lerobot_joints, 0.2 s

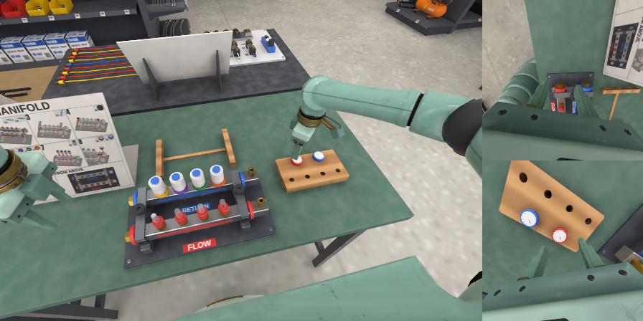R joints 70 45 -86 80 102 -90 18, 503 -301 104, 1 0 -100, -70 72 0, 59. L joints 43 58 -39 122 122 -136 -5, 371 301 223, 0 1 -100, 96 -27 0, 47. Torso joints 451. Base. Camera 106 -18 630, 59 -14 -79, -23 -97 0
{"right_j1.pos": 70.1, "right_j2.pos": 45.0, "right_j3.pos": -85.7, "right_j4.pos": 80.0, "right_j5.pos": 102.4, "right_j6.pos": -89.8, "right_j7.pos": 18.4, "right_grip.pos": 53, "left_j1.pos": 42.8, "left_j2.pos": 58.1, "left_j3.pos": -39.5, "left_j4.pos": 122.3, "left_j5.pos": 122.5, "left_j6.pos": -135.8, "left_j7.pos": -4.7, "left_grip.pos": 43, "t1.pos": 450.6, "forward.pos": 0.0, "left.pos": 0.0, "turn_left.pos": 0.0}

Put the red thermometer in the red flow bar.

{"right_j1.pos": 68.3, "right_j2.pos": 44.5, "right_j3.pos": -85.5, "right_j4.pos": 77.8, "right_j5.pos": 100.6, "right_j6.pos": -87.4, "right_j7.pos": 16.1, "right_grip.pos": 53, "left_j1.pos": 42.8, "left_j2.pos": 58.2, "left_j3.pos": -39.5, "left_j4.pos": 122.3, "left_j5.pos": 122.5, "left_j6.pos": -135.8, "left_j7.pos": -4.6, "left_grip.pos": 43, "t1.pos": 450.6, "forward.pos": 0.0, "left.pos": 0.0, "turn_left.pos": 0.0}
